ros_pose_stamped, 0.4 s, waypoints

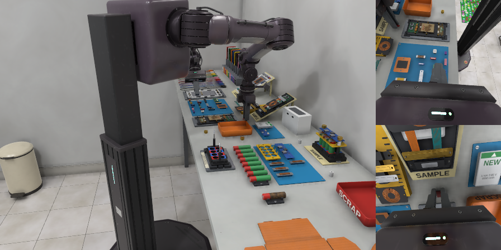R 480 -95 864, 0 0 -100, -55 -83 0, 11. L 424 189 934, -38 -57 -73, -83 56 0, 0. Base. Camera -562 -950 1391, 58 72 -39, 77 -64 -3
right_pose: {position: {x: 0.4799, y: -0.0950, z: 0.8640}, orientation: {x: 0.957, y: -0.289, z: -0.001, w: 0.002}}
right_gripper: {position: 0.0112}
left_pose: {position: {x: 0.4243, y: 0.1887, z: 0.9338}, orientation: {x: 0.437, y: -0.821, z: 0.174, w: 0.324}}
left_gripper: {position: 0.0000}
base: {forward: 0.0000, left: 0.0000, turn_left: 0.000}

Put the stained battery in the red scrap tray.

right_pose: {position: {x: 0.4797, y: -0.0949, z: 0.8643}, orientation: {x: 0.958, y: -0.286, z: -0.001, w: -0.003}}
right_gripper: {position: 0.0576}
left_pose: {position: {x: 0.4245, y: 0.1887, z: 0.9335}, orientation: {x: 0.437, y: -0.821, z: 0.174, w: 0.325}}
base: {forward: -0.0003, left: -0.0004, turn_left: -0.001}
